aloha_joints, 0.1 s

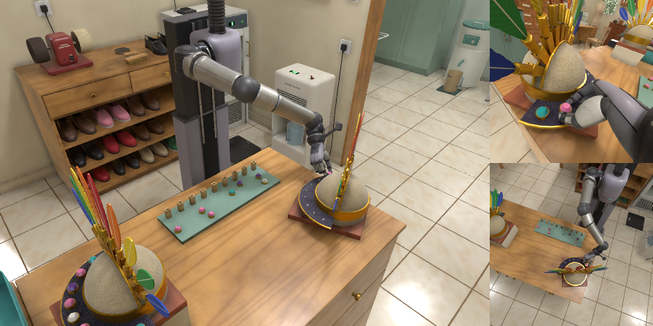R joints 86 -1 56 67 51 78 -8, 609 28 80, 55 17 -82, 29 -96 0, 8, tips 13 25 104, 13 55 106, 6 37 55, -9 35 49. Torso joints 768. Base. Camera 1130 -860 839, -60 55 -58, 68 73 -1
[1.509, -0.021, 0.985, 1.173, 0.896, 1.358, -0.143, 0.10, 0.013, 0.025, 0.104, 0.013, 0.055, 0.106, 0.006, 0.037, 0.055, -0.009, 0.035, 0.049, 0.768, 0.000, 0.000, 0.000]

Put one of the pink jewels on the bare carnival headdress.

[1.498, -0.027, 0.981, 1.156, 0.894, 1.350, -0.144, 0.00, 0.014, 0.031, 0.103, 0.014, 0.049, 0.105, 0.006, 0.037, 0.054, -0.009, 0.035, 0.049, 0.768, 0.000, 0.000, 0.000]
